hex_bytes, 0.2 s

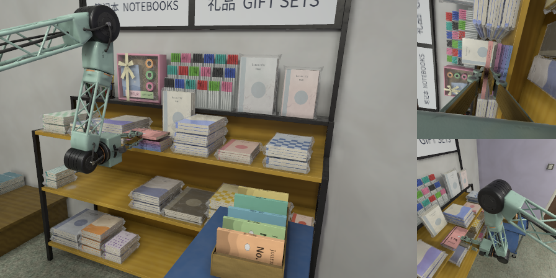R -315 346 1301, 37 -3 93, 1 100 3, 12. Base. Camera 590, 1 26 97, 100 -4 0

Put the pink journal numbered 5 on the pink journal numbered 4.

7FF85D82B800800800FFF800800800
